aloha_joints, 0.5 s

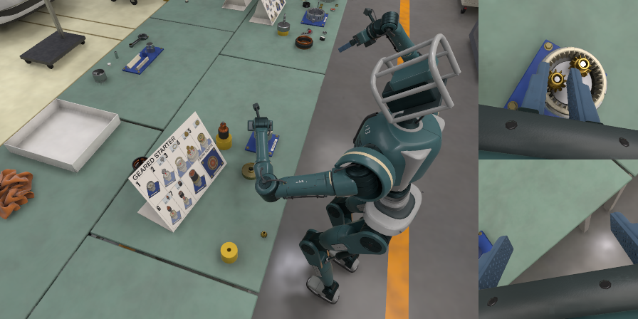R joints 80 73 -30 119 -102 108 43, 421 -384 424, 66 -10 -74, -16 -99 -1, 110. L joints 62 30 -66 87 -113 53 -1, 593 37 122, 43 -55 -72, -78 -62 1, 21. Torso joints 386. Base. Camera -52 955 1171, 42 -50 -75, -77 -64 0
[1.087, 0.531, -1.147, 1.525, -1.964, 0.928, -0.024, 0.20, 1.396, 1.277, -0.518, 2.071, -1.783, 1.889, 0.750, 1.00, 0.386, 0.000, 0.000, 0.000]

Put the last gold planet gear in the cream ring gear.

[1.164, 0.548, -1.112, 1.579, -1.921, 1.022, 0.017, 0.19, 1.397, 1.276, -0.518, 2.071, -1.783, 1.889, 0.749, 1.00, 0.386, 0.000, 0.000, 0.000]
